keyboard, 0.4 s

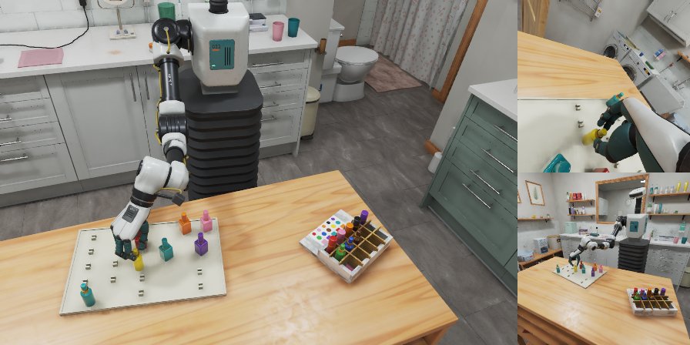R -283 838 646, -2 100 -4, -51 -4 -86, 22, tips 15 29 124, 23 65 126, 6 65 125, -10 40 66, -22 39 59. Base. Camera 923, 4 64 76, 100 -6 0

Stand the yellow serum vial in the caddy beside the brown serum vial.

> x16 thumb 1 8 0 index -2 -9 0 middle -1 -8 0
